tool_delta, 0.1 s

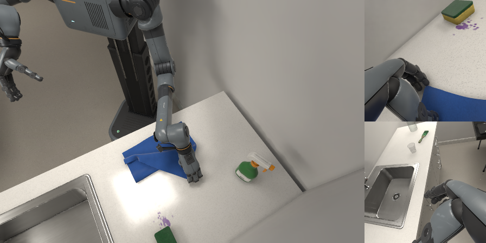R -517 627 466, 57 65 -51, -82 41 -40, 96, tips 17 -13 122, 29 106 124, 6 107 125, -18 107 121. L 47 963 273, 0 100 0, -51 0 86, 52, tips 17 -13 124, 27 -81 124, 6 -81 124, -16 -81 121. Camera 1890, 2 88 48, 100 -3 0

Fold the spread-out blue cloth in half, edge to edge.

R500500501 L499502502500500500494t500496500i500504500m500504500r500504500
